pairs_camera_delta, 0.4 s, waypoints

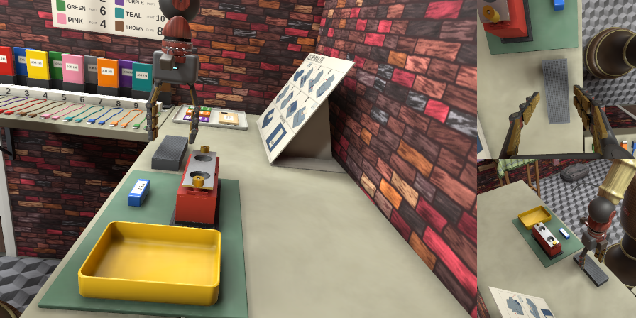R -152 -59 754, -12 93 35, -99 -11 -4, 76. Camera 286, 12 -93 -35

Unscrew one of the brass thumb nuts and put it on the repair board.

position x=+41 y=-21 z=-70 rotation rx=-2.4 ry=+21.3 rz=+8.2 grip=-43
